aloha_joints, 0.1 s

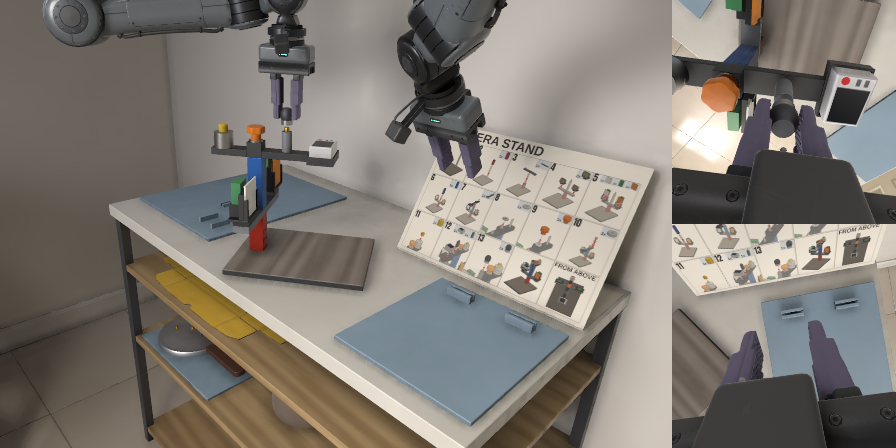R joints -11 65 -43 119 -2 -47 73, 350 -311 277, 53 0 -85, 0 -100 0, 43. L joints -11 6 -38 115 -11 -103 83, 276 34 309, 1 0 -100, 57 -82 0, 25. Torso joints 761. Base. Camera -359 -756 511, 65 65 -39, 72 -69 4
[-0.192, 0.104, -0.655, 2.013, -0.189, -1.800, 1.447, 0.26, -0.193, 1.130, -0.747, 2.084, -0.033, -0.829, 1.275, 0.45, 0.761, 0.000, 0.000, 0.000]

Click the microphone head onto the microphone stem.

[-0.192, 0.108, -0.654, 1.999, -0.188, -1.782, 1.447, 0.00, -0.193, 1.130, -0.747, 2.084, -0.033, -0.829, 1.275, 0.45, 0.761, 0.000, 0.000, 0.000]
